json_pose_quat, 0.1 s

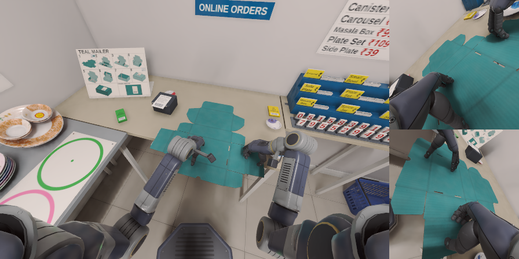R 424 -272 870, -9 -8 -99, 73 67 -12, 45, tips 15 16 124, 21 75 125, 4 77 125, -12 78 122, -28 80 109. L 462 -15 867, 2 0 -100, -91 40 -2, 96, tips 15 12 123, 21 -106 124, 5 -114 126, -13 -107 122, -28 -104 102. Base. Head 0 50. Camera 109 0 1469, 64 0 -77, 0 -100 0
{"right": {"position": [0.424, -0.272, 0.870], "rotation": [0.023, -0.402, -0.914, 0.055], "gripper": 0.045, "thumb": [0.015, 0.016, 0.124], "index": [0.021, 0.075, 0.125], "middle": [0.004, 0.077, 0.125], "ring": [-0.012, 0.078, 0.122], "little": [-0.028, 0.080, 0.109]}, "left": {"position": [0.462, -0.015, 0.867], "rotation": [0.008, -0.546, 0.838, -0.008], "gripper": 0.096, "thumb": [0.015, 0.012, 0.123], "index": [0.021, -0.106, 0.124], "middle": [0.005, -0.114, 0.126], "ring": [-0.013, -0.107, 0.122], "little": [-0.028, -0.104, 0.102]}, "base": [0.000, 0.000, 0.000], "head": [-0.002, 0.874]}

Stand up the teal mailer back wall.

{"right": {"position": [0.423, -0.273, 0.866], "rotation": [0.024, -0.403, -0.913, 0.058], "gripper": 0.047, "index": [0.021, 0.078, 0.125], "middle": [0.004, 0.078, 0.125], "ring": [-0.012, 0.079, 0.122], "little": [-0.028, 0.081, 0.109]}, "left": {"position": [0.462, -0.016, 0.864], "rotation": [0.004, -0.546, 0.838, -0.005], "middle": [0.004, -0.108, 0.125]}}
